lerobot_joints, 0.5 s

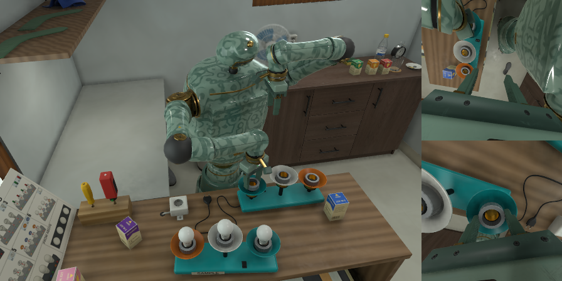R joints 109 28 -105 122 -116 93 -126, 385 -84 121, 0 -1 -100, 18 -98 1, 54. L joints 139 23 -82 116 -85 115 -51, 297 53 376, 0 1 -100, -94 34 0, 58. Torso joints 278. Base. Camera 1027 -581 949, -71 35 -61, 47 88 -3
{"right_j1.pos": 108.6, "right_j2.pos": 28.3, "right_j3.pos": -104.6, "right_j4.pos": 121.8, "right_j5.pos": -116.4, "right_j6.pos": 92.7, "right_j7.pos": -125.7, "right_grip.pos": 49, "left_j1.pos": 138.9, "left_j2.pos": 23.3, "left_j3.pos": -81.9, "left_j4.pos": 116.4, "left_j5.pos": -85.4, "left_j6.pos": 115.0, "left_j7.pos": -50.7, "left_grip.pos": 53, "t1.pos": 278.1, "forward.pos": 0.0, "left.pos": 0.0, "turn_left.pos": 0.0}

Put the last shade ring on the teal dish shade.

{"right_j1.pos": 106.9, "right_j2.pos": 28.7, "right_j3.pos": -103.7, "right_j4.pos": 121.9, "right_j5.pos": -118.3, "right_j6.pos": 93.4, "right_j7.pos": -114.4, "right_grip.pos": 44, "left_j1.pos": 138.9, "left_j2.pos": 23.2, "left_j3.pos": -81.9, "left_j4.pos": 116.3, "left_j5.pos": -85.4, "left_j6.pos": 115.0, "left_j7.pos": -50.8, "left_grip.pos": 53, "t1.pos": 278.1, "forward.pos": 0.0, "left.pos": -0.1, "turn_left.pos": 0.0}
